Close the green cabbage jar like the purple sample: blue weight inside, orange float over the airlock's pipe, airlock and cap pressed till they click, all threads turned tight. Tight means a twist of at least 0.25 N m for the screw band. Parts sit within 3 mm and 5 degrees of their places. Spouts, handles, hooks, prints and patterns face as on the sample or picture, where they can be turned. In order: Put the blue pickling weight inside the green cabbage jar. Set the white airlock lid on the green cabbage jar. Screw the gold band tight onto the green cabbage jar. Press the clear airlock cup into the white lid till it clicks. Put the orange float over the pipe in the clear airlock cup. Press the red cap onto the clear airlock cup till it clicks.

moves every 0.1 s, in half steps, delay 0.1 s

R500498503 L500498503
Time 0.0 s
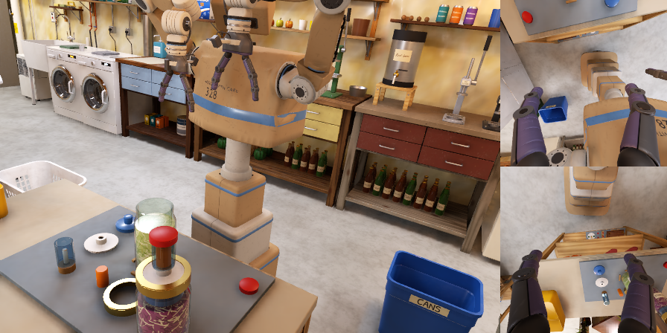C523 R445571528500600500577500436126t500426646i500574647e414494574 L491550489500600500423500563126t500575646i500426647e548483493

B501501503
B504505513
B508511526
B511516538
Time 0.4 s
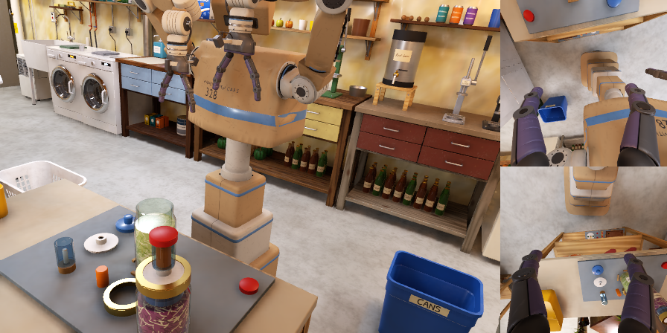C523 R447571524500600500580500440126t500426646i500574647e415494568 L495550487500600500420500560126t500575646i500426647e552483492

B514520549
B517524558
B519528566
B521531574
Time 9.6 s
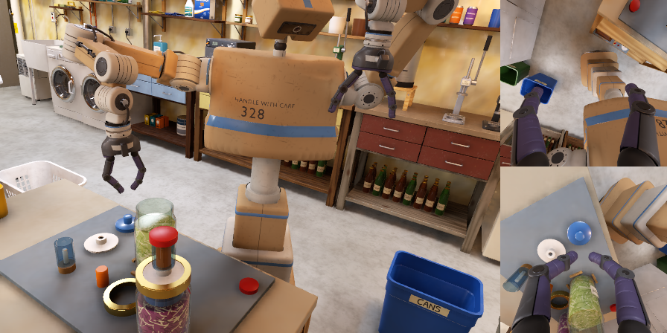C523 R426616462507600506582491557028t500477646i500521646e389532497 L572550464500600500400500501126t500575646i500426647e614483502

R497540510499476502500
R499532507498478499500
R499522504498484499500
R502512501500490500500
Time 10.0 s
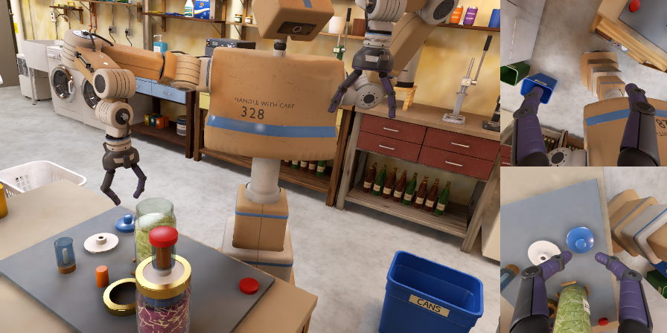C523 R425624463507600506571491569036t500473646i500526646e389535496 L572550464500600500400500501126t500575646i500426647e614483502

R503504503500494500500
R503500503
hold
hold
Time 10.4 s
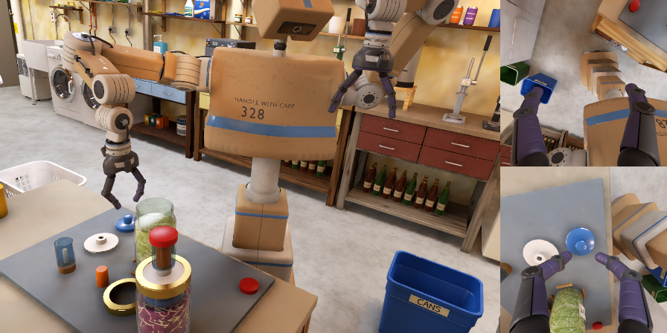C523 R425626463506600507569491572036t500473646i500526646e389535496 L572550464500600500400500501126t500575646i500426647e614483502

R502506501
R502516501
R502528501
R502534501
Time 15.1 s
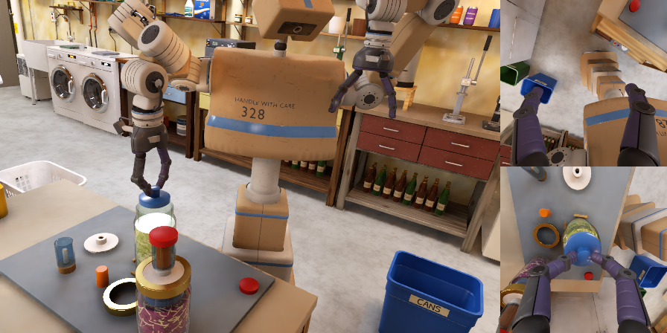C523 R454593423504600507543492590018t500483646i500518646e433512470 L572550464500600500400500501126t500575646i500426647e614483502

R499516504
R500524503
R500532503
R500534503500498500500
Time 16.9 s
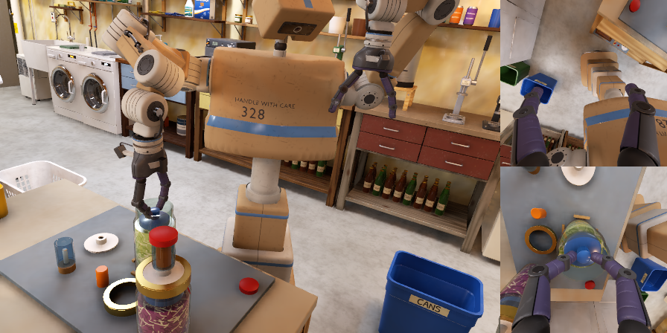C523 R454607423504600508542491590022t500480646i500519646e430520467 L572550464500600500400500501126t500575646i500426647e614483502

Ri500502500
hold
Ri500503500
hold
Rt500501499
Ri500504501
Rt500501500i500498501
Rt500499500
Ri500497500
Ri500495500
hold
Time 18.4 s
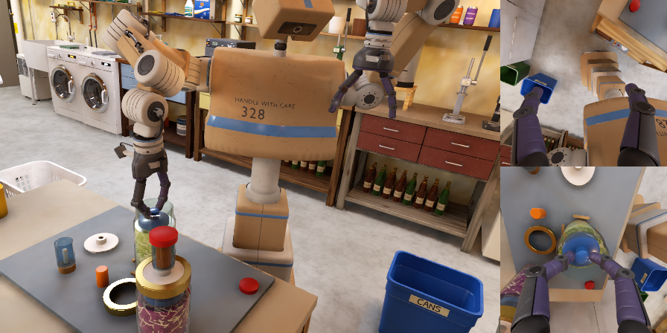C523 R454607424504600508542491590018t500480645i500516646e430520467 L572550464500600500400500501126t500575646i500426647e614483502

R500494503t500510497i500487495
hold
R503494503
R504496501
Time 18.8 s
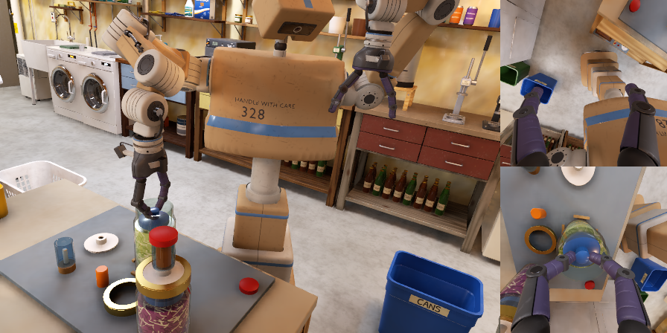C523 R454607423504600508542491590018t500481646i500515646e430520467 L572550464500600500400500501126t500575646i500426647e614483502

R503498503
R500500503
R500498503
hold
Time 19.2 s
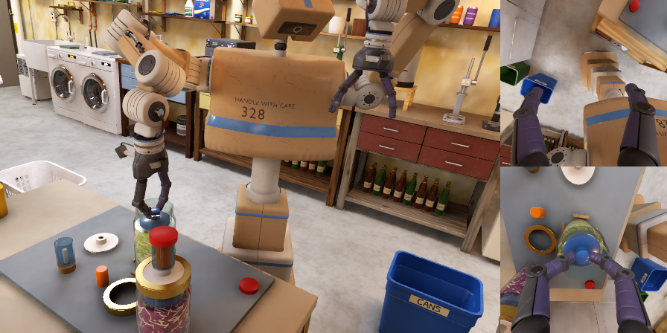C523 R454607423504600508542491590018t500481646i500516646e430520467 L572550464500600500400500501126t500575646i500426647e614483502

hold
Rt500505499i500493498
R500498500t500501500i500499500
Rt500498500i500502500
hold
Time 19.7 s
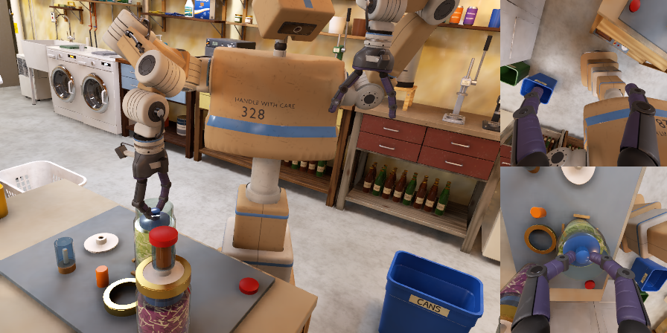C523 R454607423504600508542491590021t500480646i500517647e431520467 L572550464500600500400500501126t500575646i500426647e614483502

hold
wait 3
Rt500498500
Ri500499499
R499496502
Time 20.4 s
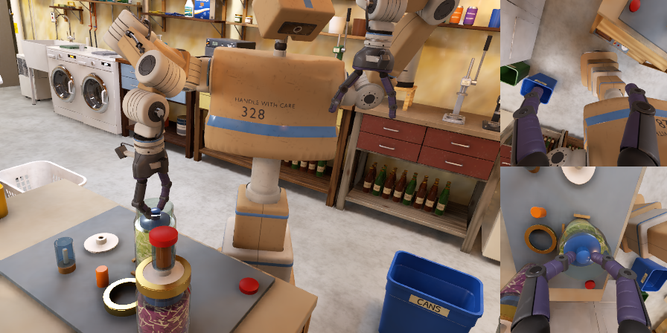C523 R454607423504600508542491590022t500480645i500519646e431520467 L572550464500600500400500501126t500575646i500426647e614483502

R499490502i500498499
R499482502t500490501i500506500
R500470503t500489501i500508500
R499458504t500489501
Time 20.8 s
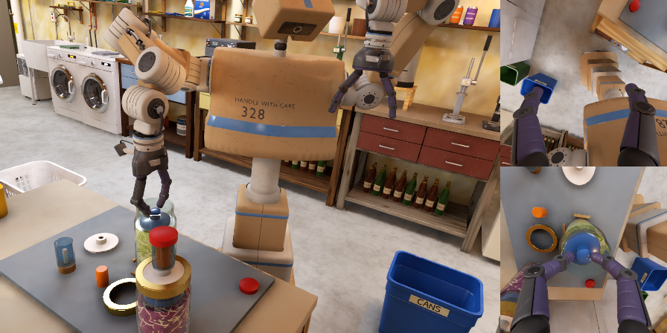C523 R454603423504600508543491590032t500474646i500522646e431518467 L572550464500600500400500501126t500575646i500426647e614483502

R488456508500498500500t500492500
R473464517500494500500t500501500i500502501
R453478526499490502500t500505500
R434492534499490502500
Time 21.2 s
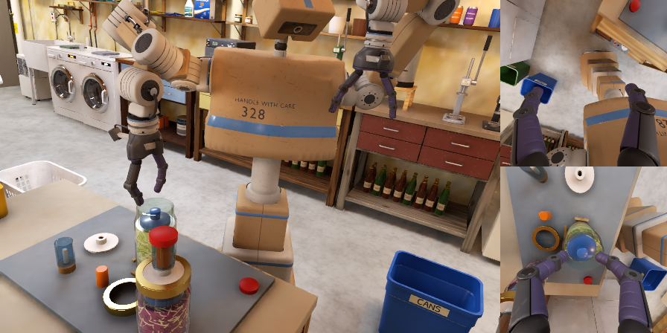C523 R447596426503600507538492592039t500471646i500527647e427514471 L572550464500600500400500501126t500575646i500426647e614483502

R419510540497488503500t500503500e440494536
R413526543496486502500
R416540543496486502500
R418554541497488500500e431540531
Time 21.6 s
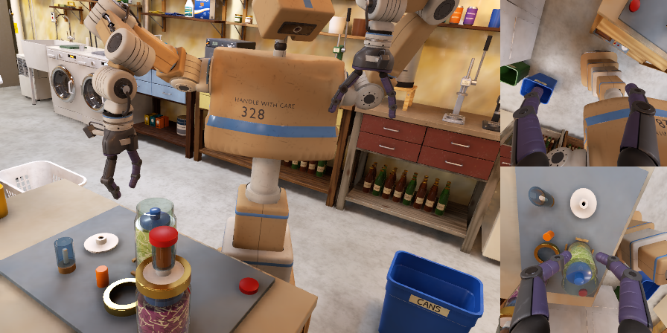C523 R431602433502600505530495595037t500473646i500527647e412514480 L572550464500600500400500501126t500575646i500426647e614483502

R430568536497488500500e440552523
R443576529496486502500e451558516
R460576521495486503500e461560510
R475570515496488502500e469562506
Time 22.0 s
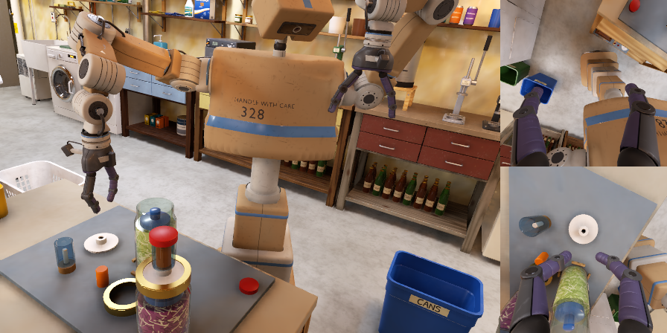C523 R417618439501600502521497598037t500473646i500527647e400526484 L571550464500600500400500501126t500575646i500426647e614483502

R486558511496490502500e480554502
R494542508496494502500e489538501
R499524504496496502500e496522499
R500512503
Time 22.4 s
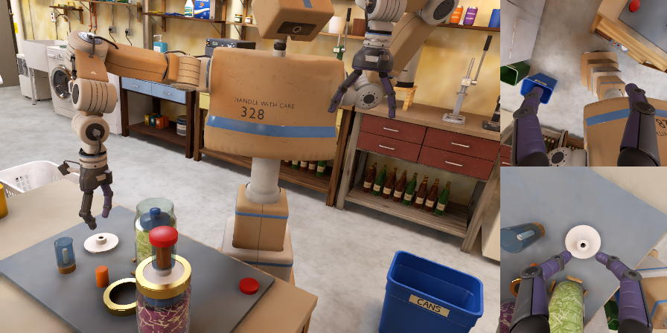C523 R415628440500600500515500599037t500473646i500527647e397535485 L572550464500600500400500501126t500575646i500426647e614483502

R503502503500498500500
R503498503
hold
hold
hold
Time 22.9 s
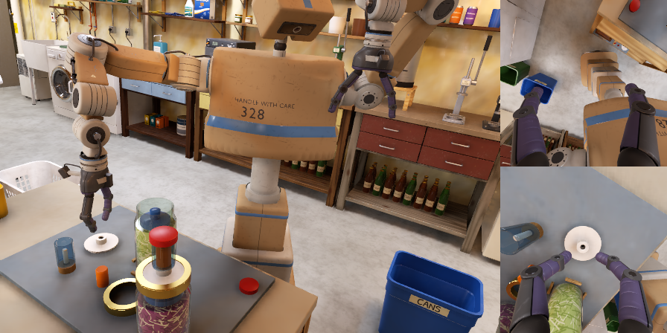C523 R415629440500600500514500599037t500473646i500527647e397535485 L571550464500600500400500501126t500575646i500426647e614483502

hold
R504496501
hold
hold
R502496501
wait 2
R503506503
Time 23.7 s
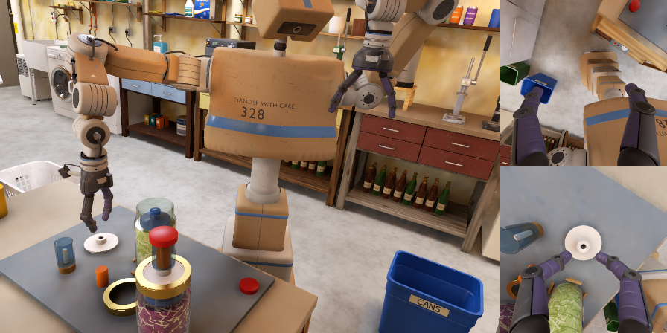C523 R415629440500600500514500599037t500473646i500527647e397535485 L572550464500600500400500501126t500575646i500426647e614483502

R503516503
R502528501
R502534501
R504534501e502530491
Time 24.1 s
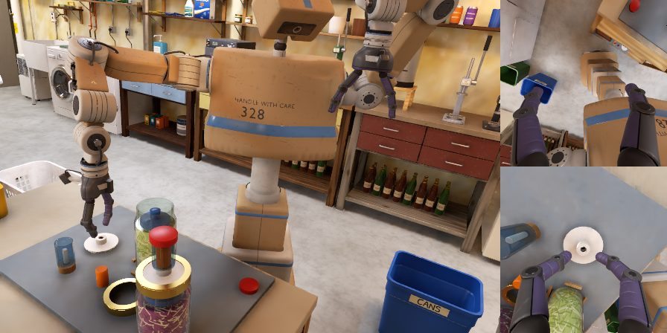C523 R415635440500600500515500599037t500473646i500527647e398538483 L572550464500600500400500501126t500575646i500426647e614483502

R503528503t500505500i500494500e498528496
R500518503
R502508501t500505500i500494500
R503502503t500505500i500494500
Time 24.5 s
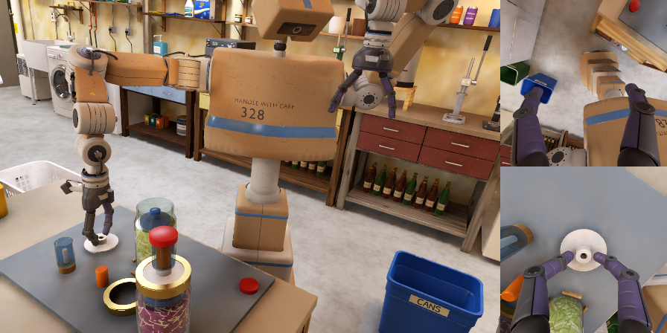C523 R415640440500600500515500599027t500478646i500522647e398542483 L571550464500600500400500501126t500575646i500426647e614484503

Rt500505500i500494500
Rt500505500i500494500
Rt500502500i500497499
Rt500505498i500491496
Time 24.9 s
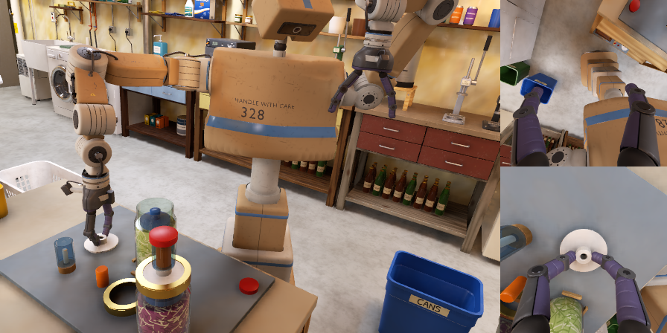C523 R416640440500600500514500599021t500481647i500518648e397542483 L572550464500600500400500501126t500575646i500426647e614484502

Rt500509496i500486494
R502496501t500510496i500484494
R502490501t500511496
R503480503
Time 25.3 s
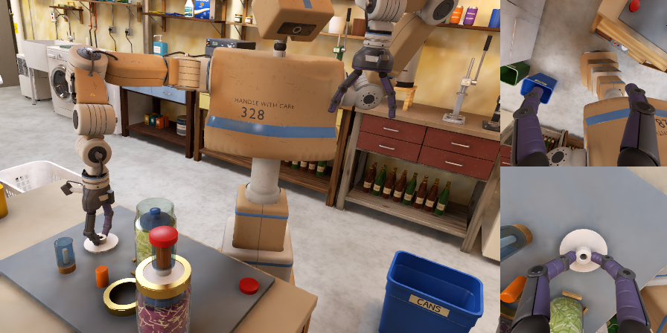C523 R415639440500600500514500599019t500482646i500517647e397542483 L571550464500600500400500501126t500575646i500426647e614484502

R503462503
R504446501500498500500
R508424499500494500500
R513408497500492500500
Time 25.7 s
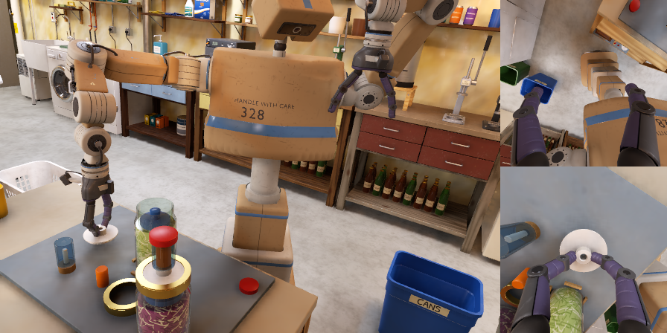C523 R416626439500600500512500599019t500482646i500517647e397537485 L571550464500600500400500501126t500575646i500426647e614484502

R521400494500490500500
R530396491500488500500e528432491
R543396486502488501500e544414487
R552402480502488501500e555424480
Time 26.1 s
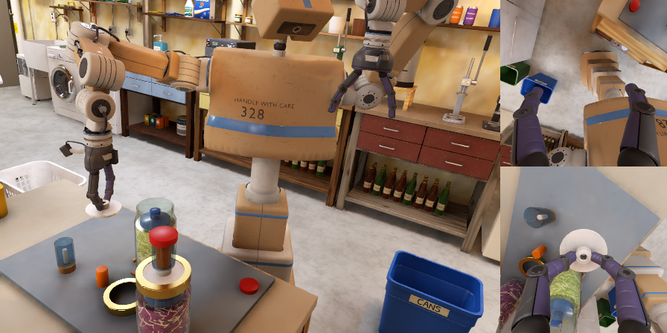C523 R422608437500600499505501600019t500482646i500517647e401523485 L571550464500600500400500501126t500575646i500426647e614483502

R563414474502488501500e564434475
R574428470500488500500e571446470
R585446466500488500500
R590464465501488498500e581474460
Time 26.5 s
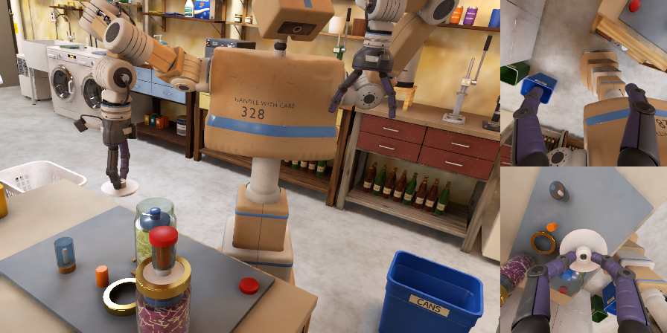C523 R437593431500600500496500600019t500482646i500517647e415512479 L572550464500600500400500501126t500575646i500426647e614483502

R585486466501488498500e579482463
R574502470500488500500
R549514481498490499500
R532518490498494499500
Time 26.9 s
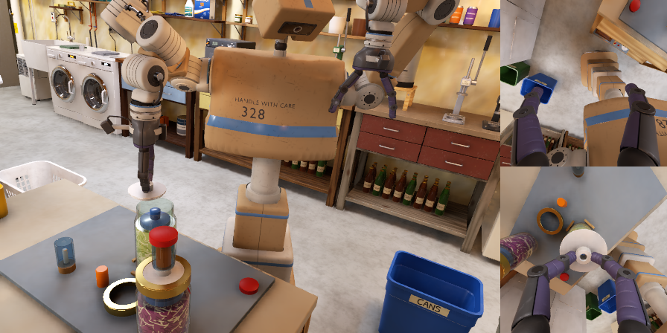C523 R452592424500600501487499599019t500482646i500517647e429510473 L572550464500600500400500501126t500575646i500426647e614483502

R515514497498496499500
R506508499
hold
R500500503
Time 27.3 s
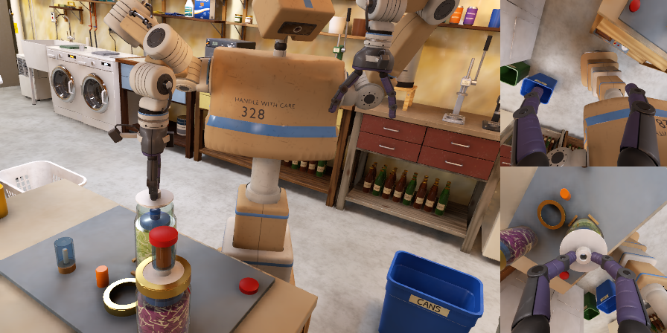C523 R454595423500600500485500599019t500482646i500517647e430512471 L572550464500600500400500501126t500575646i500426647e614483502

hold
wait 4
R499498504
hold
hold
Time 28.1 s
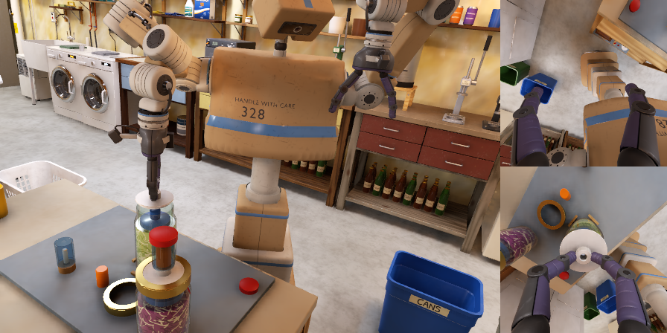C523 R454595423500600500485500599019t500482646i500517647e429512472 L572550464500600500400500501126t500575646i500426647e614483502

hold
R499506504498500509500
R499512507497500516500
R502514507497500516500
R505510507500500510500
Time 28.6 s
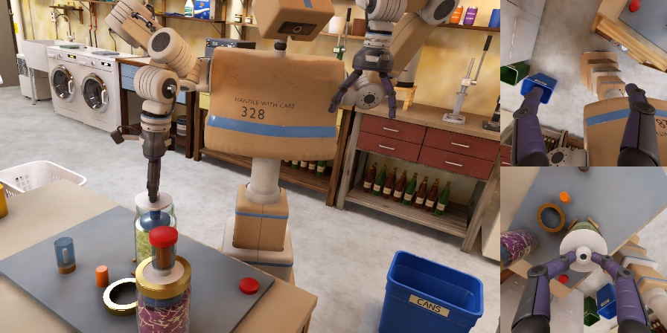C523 R454597424493600499485500599019t500482646i500517647e432512470 L572550464500600500400500501126t500575646i500426647e614483502

R506506505
R507502503500500497500
R503502503501500493500
R497502503502500488500
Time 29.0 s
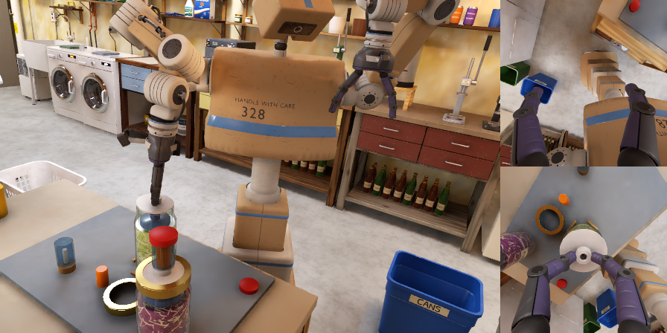C523 R455599424492600499485500599019t500482646i500517647e433513470 L572550464500600500400500501126t500575646i500426647e614483502

R493504502502500488500
R493504502502500488500
R496500502501500493500
hold
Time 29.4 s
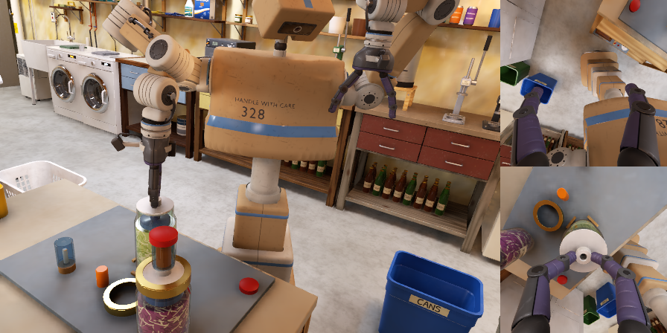C523 R454600424500600500485500599019t500482646i500517647e428514470 L572550464500600500400500501126t500575646i500426647e614483502

hold
R500498503t500505498i500492498
Rt500499500i500499500
Rt500498500i500502500
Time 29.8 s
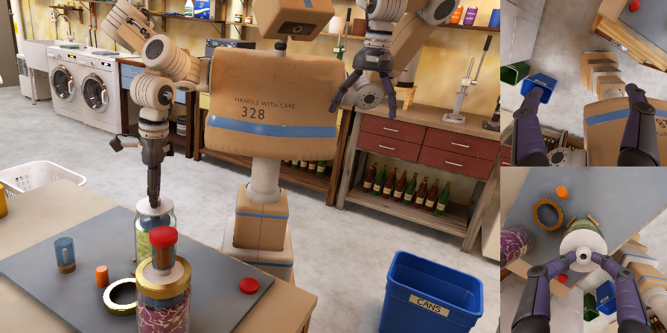C523 R454600424500600500485500599020t500481646i500518647e428514470 L572550464500600500400500501126t500575646i500426647e614483502

Rt500496500i500504500
Ri500504500
Ri500504500
hold
hold
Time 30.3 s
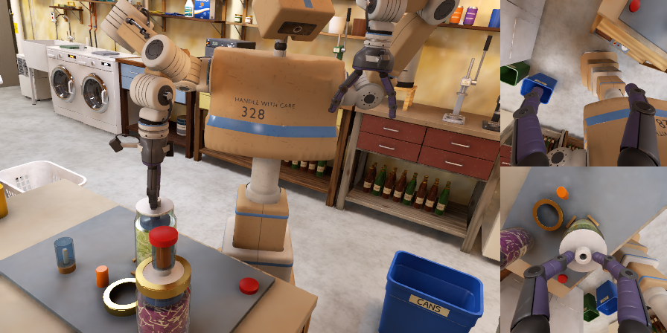C523 R454600424500600500485500599029t500477646i500523647e428514470 L572550464500600500400500501126t500575646i500426647e614483502

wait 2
R500486503
R500476503
R502472504
R502474504
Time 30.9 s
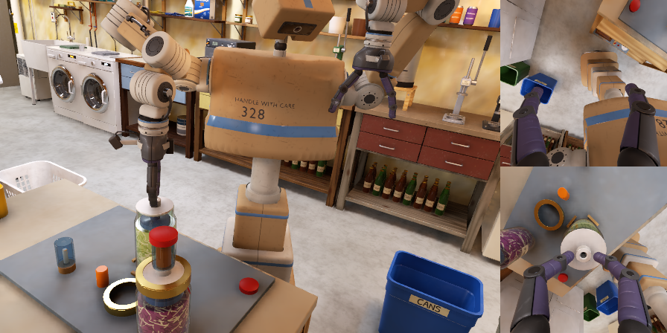C523 R454597424500600500485500599030t500477646i500523647e429512471 L572550464500600500400500501126t500575646i500426647e614483502

R500482503
hold
hold
hold
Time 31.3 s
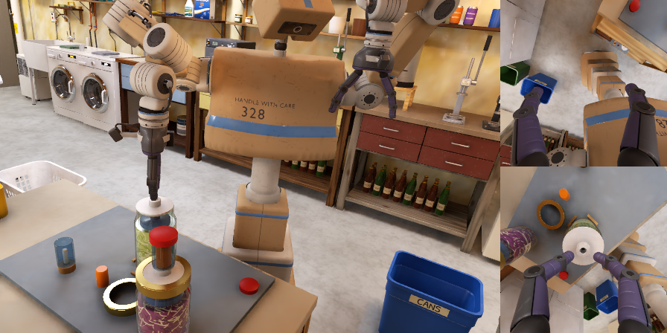C523 R454595424500600500485500599030t500477646i500523647e429511472 L572550464500600500400500501126t500575646i500426647e614483502

B503502504
B510507515
B518512527
B522515531
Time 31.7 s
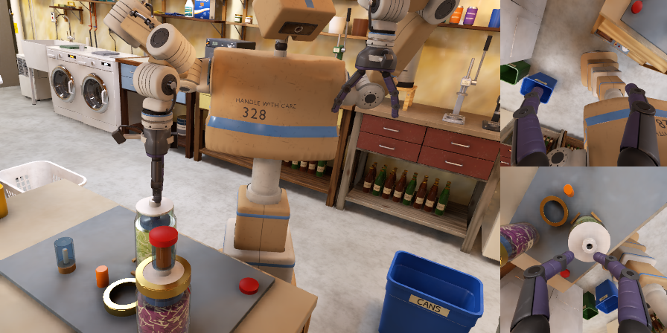C523 R461595418500600500481500598030t500477646i500523647e435512464 L576550463500600500400500497126t500575646i500426647e618483502

B519513527
B509506514
hold
hold
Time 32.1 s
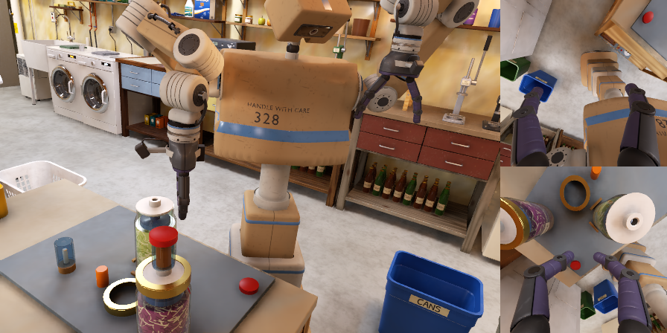C523 R471595409499600500476500597030t500477646i500523647e441511455 L585550460499600500400500492126t500575646i500426647e623483502

hold
hold
hold
hold
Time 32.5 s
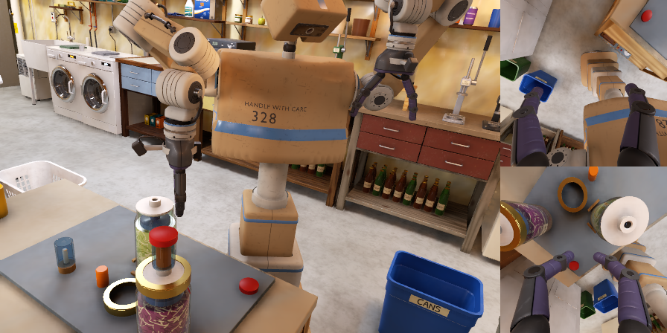C523 R470595409500600500476500597030t500477646i500523647e441512455 L584550460500600500400500492126t500575646i500426647e623483502

hold
hold
hold
hold
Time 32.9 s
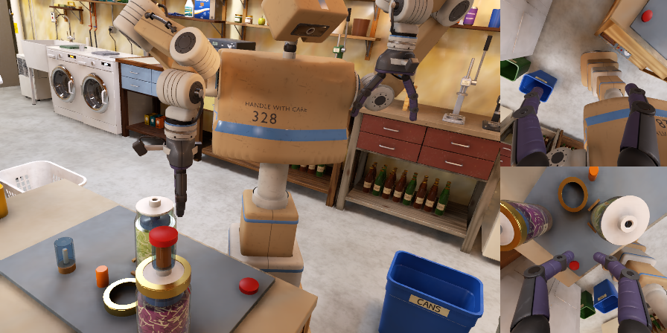C523 R470595410500600500476500597030t500477646i500523647e441511455 L584550460500600500400500492126t500575646i500426647e623483502

R500492503500498500500t500488500i500511500
R499482502500496500500t500476500i500523500
R493468499500492500500t500467500i500533500
R485458493500490500500t500474499i500528499
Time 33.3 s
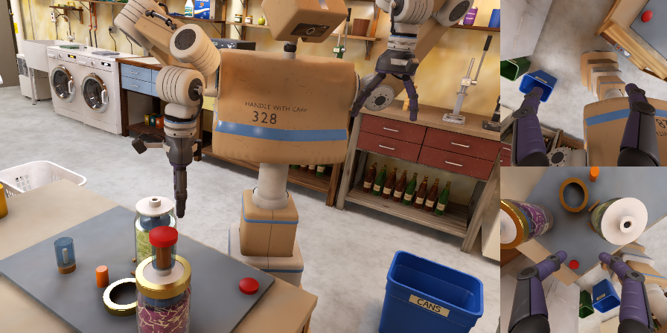C523 R469590409500600500472500596083t500449647i500549648e442510456 L584550460500600500400500492126t500575646i500426647e623483502

R471458484500488500500
R456468477500488500500t500495500i500507499
R444492470499486502500
R440518466499486502500
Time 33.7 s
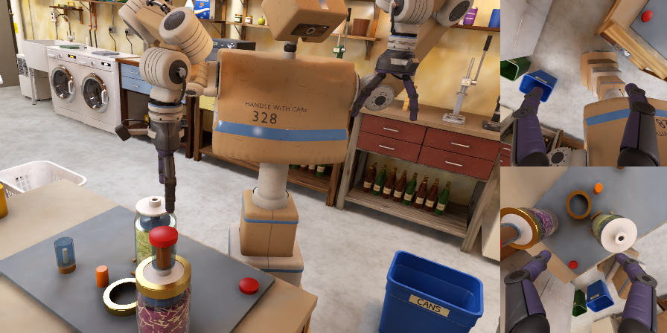C523 R460587403500600500463500593103t500440646i500560647e443508457 L584550460500600500400500492126t500575646i500426647e623483502

R443546469500488500500
R450566472500488500500
R458582479499490502500e483568471
R467590484e481574472
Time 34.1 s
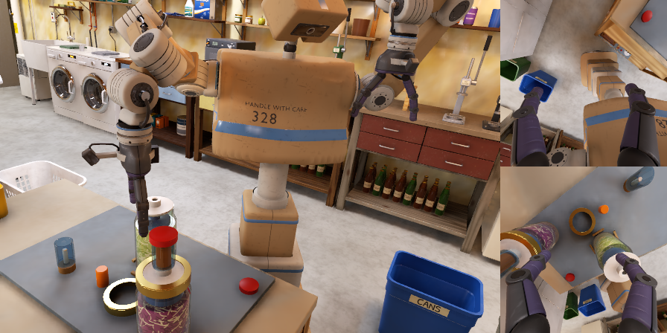C523 R450602397500600501456499590103t500440646i500560647e442518452 L584550460500600500400500492126t500575646i500426647e623483502

R475598490497498500500e485576475
R484598492e488574480
R491586495e500570482
R494574501e503562487
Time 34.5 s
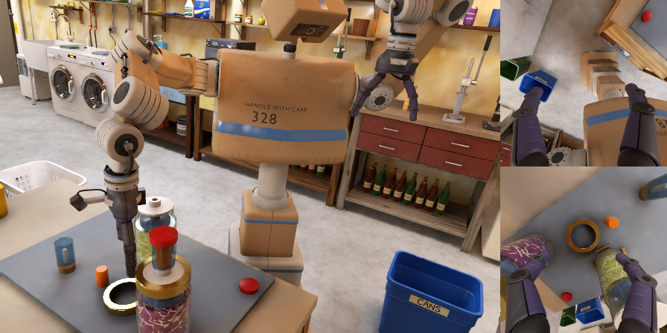C523 R446620395500600500456500590103t500440646i500560647e439533447 L584550460500600500400500492126t500575646i500426647e623483502

R497556503
R500540503
R500524503
R500510503e507522495
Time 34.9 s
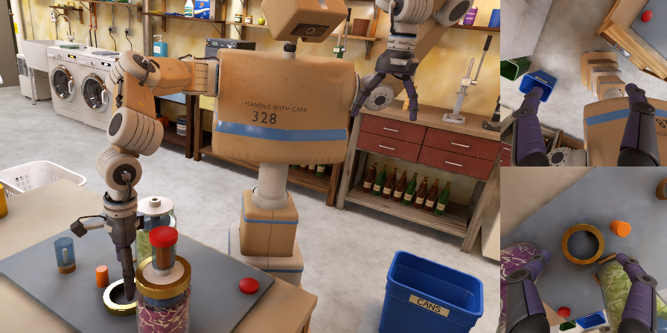C523 R446630395500600500456500590103t500440646i500560647e438540446 L584550460500600500400500492126t500575646i500426647e623483502

R502502504500500500500e508516496 Le495500496
R502500504
hold
hold
